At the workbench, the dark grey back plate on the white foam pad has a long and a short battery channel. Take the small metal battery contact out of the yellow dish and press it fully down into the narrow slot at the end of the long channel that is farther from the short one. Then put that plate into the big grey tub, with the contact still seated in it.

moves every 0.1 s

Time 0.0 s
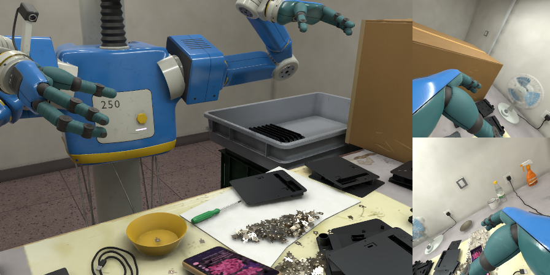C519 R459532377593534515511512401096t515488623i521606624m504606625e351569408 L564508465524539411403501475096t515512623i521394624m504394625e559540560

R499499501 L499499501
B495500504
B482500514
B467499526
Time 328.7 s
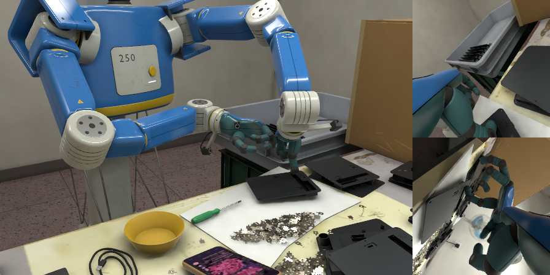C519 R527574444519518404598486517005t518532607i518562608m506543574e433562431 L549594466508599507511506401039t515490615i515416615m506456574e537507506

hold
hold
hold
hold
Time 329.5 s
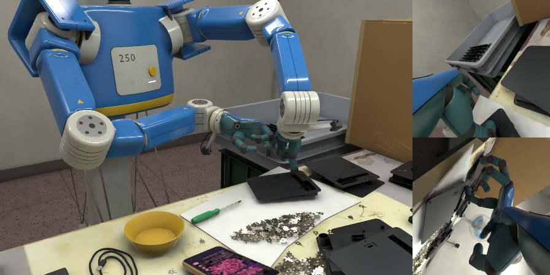C519 R527574444519518404598486517005t518532607i518562608m506543574e433562431 L549594466508599507511506401039t515490615i515416615m506456574e537507506

hold
hold
Lt501500500
hold
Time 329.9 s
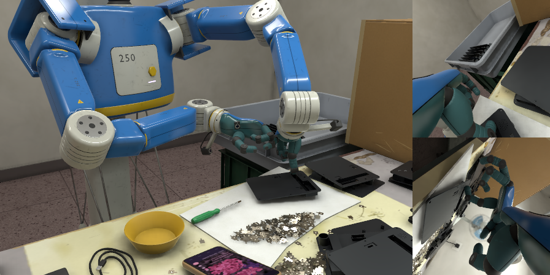C519 R527574444519518404598486517005t518532607i518562608m506543574e433562431 L549594466508599507511506401039t515490615i515416615m506456574e537507506

hold
Lt500501500
hold
hold
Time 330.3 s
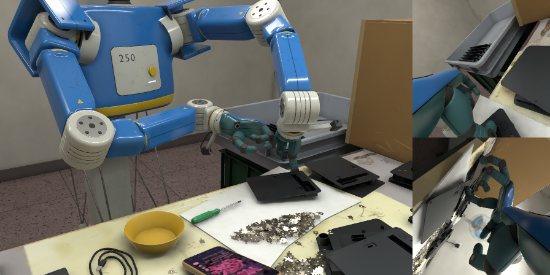C519 R527574444519518404598486517005t518532607i518562608m506543574e433562431 L549594466508599507511506401039t515491615i515416615m506456574e537507506

hold
hold
Lt500499500
hold
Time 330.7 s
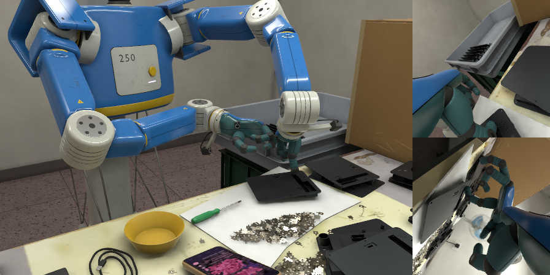C519 R527574444519518404598486517005t518532607i518562608m506543574e433562431 L549594466508599507511506401039t515491615i515416615m506456574e537507506

hold
hold
hold
Lt499500500
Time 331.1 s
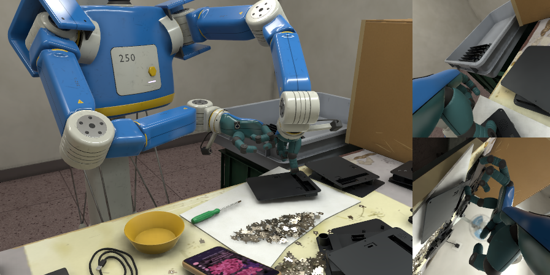C519 R527574444519518404598486517005t518532607i518562608m506543574e433562431 L549594466508599507511506401039t515490615i515416615m506456574e537507506

hold
L499496501
L499494501
L499493500
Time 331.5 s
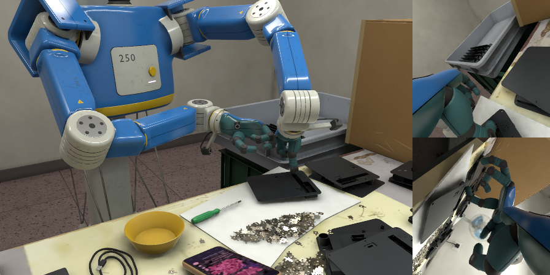C519 R527574444519518404598486517005t518532607i518562608m506543574e433562431 L549593466508599507511506401039t515490615i515416615m506456574e537506507

L499494500
L499493500t501500500
L499493501
hold
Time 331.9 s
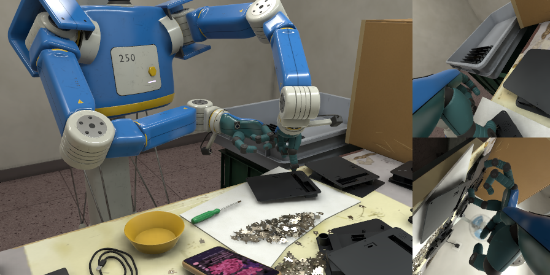C519 R527574444519518404598486517005t518532607i518562608m506543574e433562431 L549592466508599507511506401039t515490615i515416615m506456574e538505507

hold
hold
hold
Lm499507498
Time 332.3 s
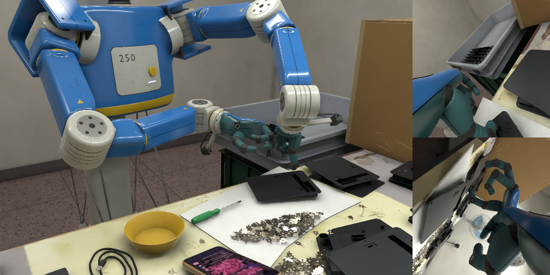C519 R527574444519518404598486517005t518532607i518562608m506543574e433562431 L549591466508599507511506401039t515490615i515416615m506456574e538504507

hold
Lm500506499
Lm500504502
Lm500503503
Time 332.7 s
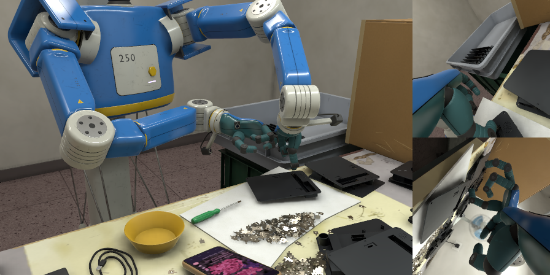C519 R527574444519518404598486517005t518532607i518562608m506543574e433562431 L549591466508599507511506401035t515490615i515416615m506464574e538504507

hold
Lm500500501
hold
hold
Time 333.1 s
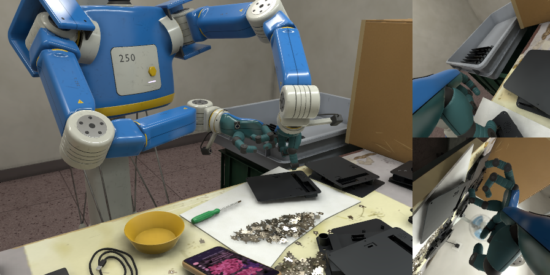C519 R527574444519518404598486517005t518532607i518562608m506543574e433562431 L549591466508599507511506401034t515490615i515416615m505466576e538504507

hold
hold
hold
hold
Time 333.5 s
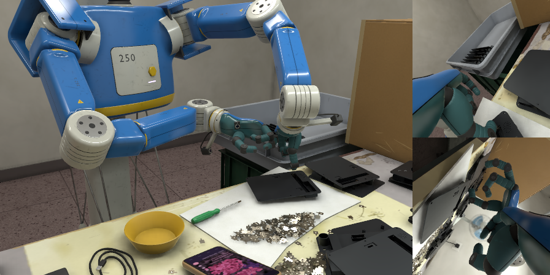C519 R527574444519518404598486517005t518532607i518562608m506543574e433562431 L549591466508599507511506401034t515490615i515416615m505465576e538504507

hold
hold
hold
hold
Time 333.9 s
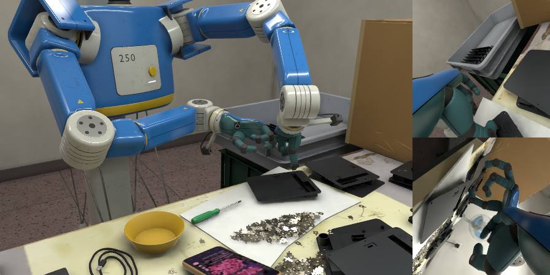C519 R527574444519518404598486517005t518532607i518562608m506543574e433562431 L549591466508599507511506401034t515490615i515416615m505465576e538504507

hold
hold
hold
hold
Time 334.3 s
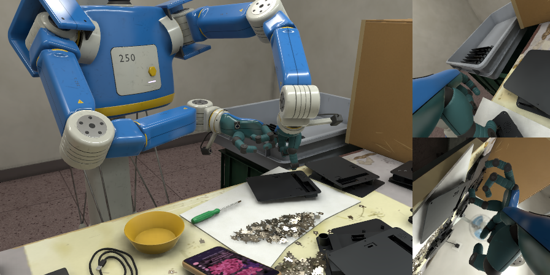C519 R527574444519518404598486517005t518532607i518562608m506543574e433562431 L549591466508599507511506401034t515490615i515416615m505465576e538504507

hold
hold
hold
hold
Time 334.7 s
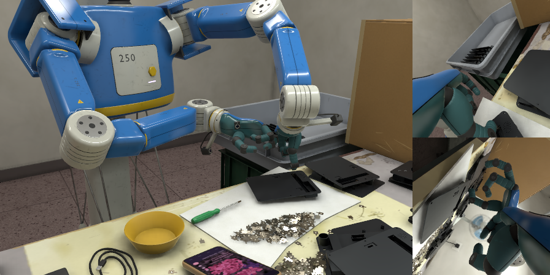C519 R527574444519518404598486517005t518532607i518562608m506543574e433562431 L549591466508599507511506401034t515490615i515416615m505465576e538504507

hold
hold
Lt500500501i500499502m500498500
L498497502t500506508i500489510m501493500
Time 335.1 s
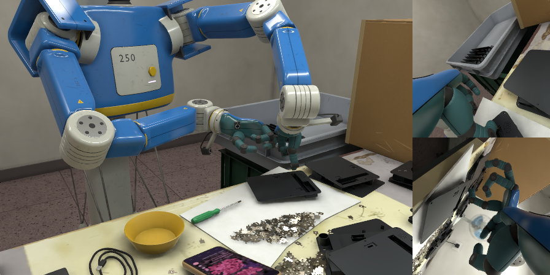C519 R527574444519518404598486517005t518532607i518562608m506543574e433562431 L549591466508599507511506401035t515490615i515416616m505465576e538504507

L498496503t500509509
L499496504t497508507m500495500
L499496504t500504503m500497499
Lt501502501
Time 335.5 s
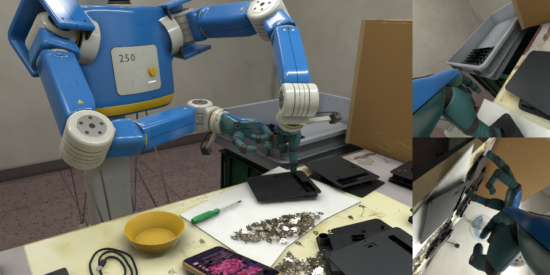C519 R527574444519518404598486517005t518532607i518562608m506543574e433562431 L549590467508599507511506401053t514500624i515405625m506458575e538503508

L499497503
L499499502t500501500
L499501502
L499501501
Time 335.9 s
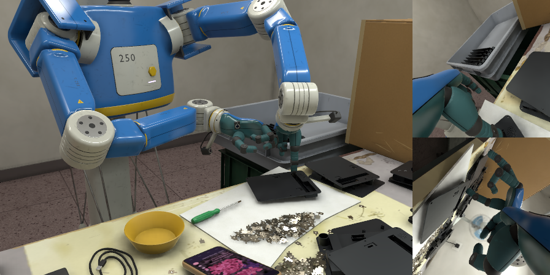C519 R527574444519518404598486517005t518532607i518562608m506543574e433562431 L549590468508599506511506401055t515501625i515405625m506457575e539503508

hold
hold
hold
hold
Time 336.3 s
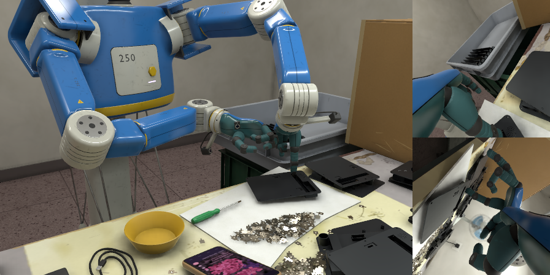C519 R527574444519518404598486517005t518532607i518562608m506543574e433562431 L549590468508599507511506401055t515501625i515405625m506457575e539503508

hold
hold
hold
hold
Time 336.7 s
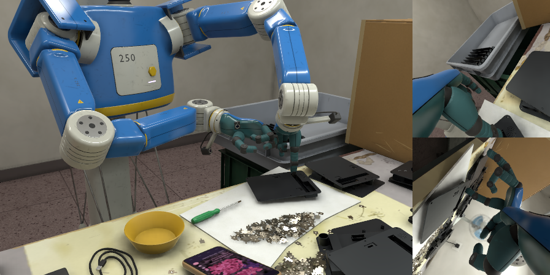C519 R527574444519518404598486517005t518532607i518562608m506543574e433562431 L549590468508599507511506401055t515501625i515405625m506457575e539503508

hold
hold
hold
hold
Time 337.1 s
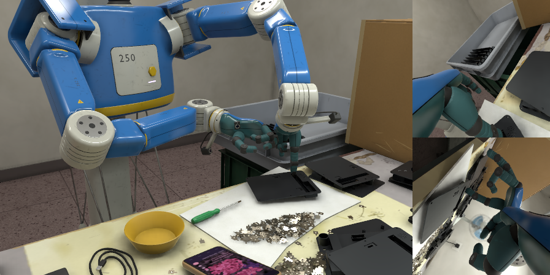C519 R527574444519518404598486517005t518532607i518562608m506543574e433562431 L549590468508599507511506401055t515501625i515405625m506457575e539503508

hold
hold
hold
hold
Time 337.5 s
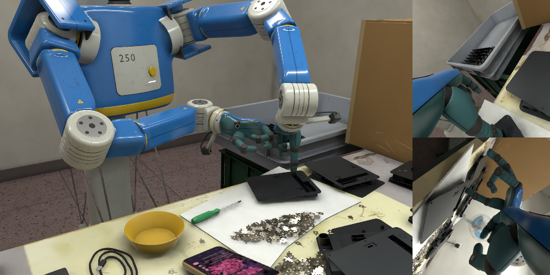C519 R527574444519518404598486517005t518532607i518562608m506543574e433562431 L549590468508599507511506401055t515501625i515405625m506457575e539503508

hold
hold
hold
hold
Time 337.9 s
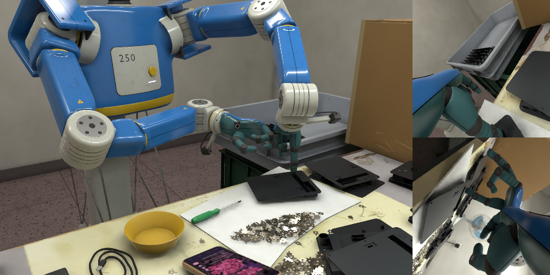C519 R527574444519518404598486517005t518532607i518562608m506543574e433562431 L549590468508599507511506401055t515501625i515405625m506457575e539503508

hold
hold
hold
hold
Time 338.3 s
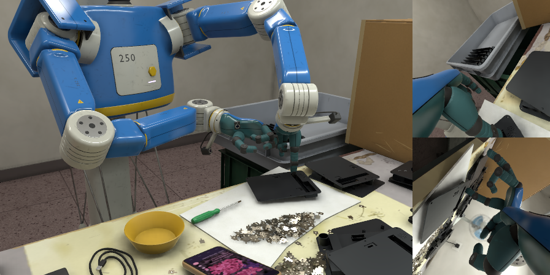C519 R527574444519518404598486517005t518532607i518562608m506543574e433562431 L549590468508599507511506401055t515501625i515405625m506457575e539503508

hold
hold
hold
hold
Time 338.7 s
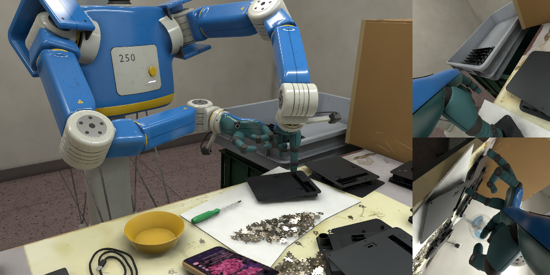C519 R527574444519518404598486517005t518532607i518562608m506543574e433562431 L549590468508599507511506401055t515501625i515405625m506457575e539503508

hold
hold
hold
hold
